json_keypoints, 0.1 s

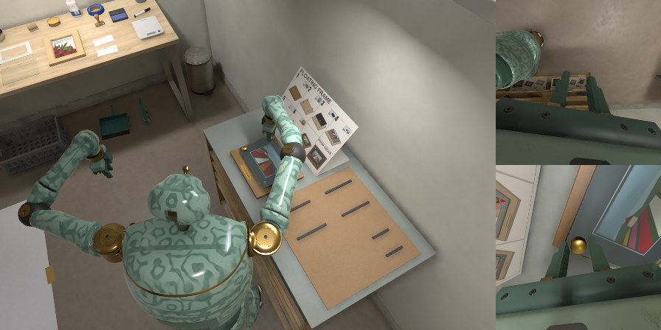R 666 -303 64, -1 0 -100, -89 46 1, 32. L 452 394 125, 1 -1 -100, 98 18 1, 28. Base. Camera -233 -202 1201, 55 1 -84, -2 -100 -2
{"right": {"points": [666.9, -303.1, 184.1, 688.8, -314.4, 63.9, 642.9, -290.9, 64.4]}, "left": {"points": [450.8, 394.9, 244.6, 475.3, 398.1, 124.8, 428.4, 389.6, 124.4]}, "base": [0.0, 0.0, 0.000]}

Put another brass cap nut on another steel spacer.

{"right": {"points": [666.6, -303.3, 185.4, 692.1, -316.2, 65.1, 638.9, -289.4, 65.7]}, "left": {"points": [450.4, 394.8, 244.7, 475.0, 398.0, 124.9, 428.1, 389.5, 124.5]}, "base": [0.1, 0.0, 0.000]}
